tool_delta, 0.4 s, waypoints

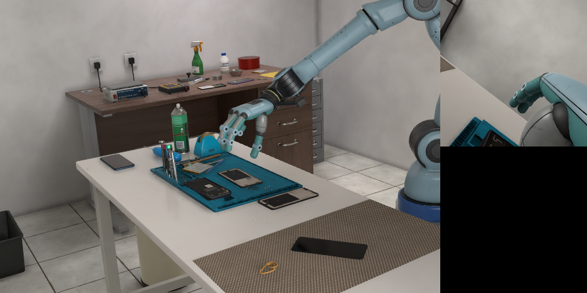R 28 477 1557, -34 91 -26, -73 -42 -54, 87, tips 18 4 148, 28 108 149, 8 108 149, -12 48 78, -25 46 71. Camera 615, -2 29 96, 100 7 0

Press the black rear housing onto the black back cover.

R410485493499494511499t500500500i500500499m500500500r500500500l500500500
